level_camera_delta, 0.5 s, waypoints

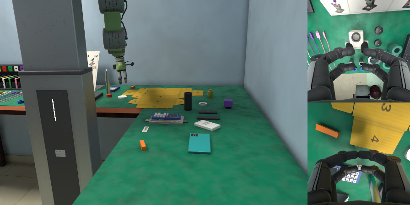R -217 341 1727, 8 100 1, 9 0 -100, 0, tips 18 -8 130, 18 6 130, -18 11 130, -18 -10 130. L -741 198 1704, 0 100 0, 96 0 -27, 15, tips 18 16 131, 18 -15 131, -18 -14 130, -18 15 130. Base. Camera 398, -1 27 96, 100 3 0

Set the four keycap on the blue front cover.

R510486493500407499500t500501500i500498499m500497499r500503499 L500500500500500500501t500500500i500500500m500500500r500500500
